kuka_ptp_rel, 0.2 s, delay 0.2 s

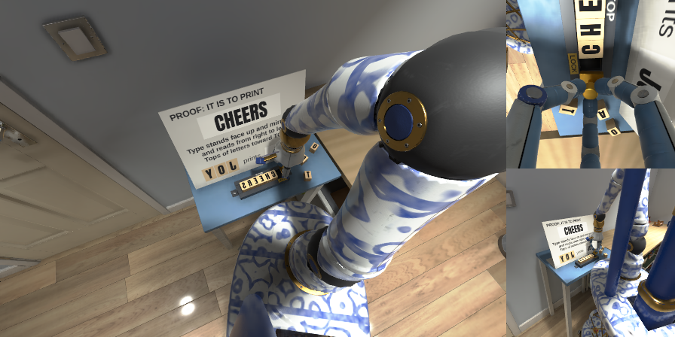R joints -30 6 -10 142 -3 28 25, 339 90 877, 9 -2 -100, 100 -4 9, 13, tips 0 -15 145, 13 6 145, -12 7 145. Torso joints 489. Base. Head 7 63. Camera 3 159 1493, 45 5 -89, 11 -99 0

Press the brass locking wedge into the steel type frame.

PTP_REL {A1 -0.37, A2 0.27, A3 0.20, A4 0.03, A5 -0.06, A6 -0.27, A7 0.62}
GRIP(0.5)
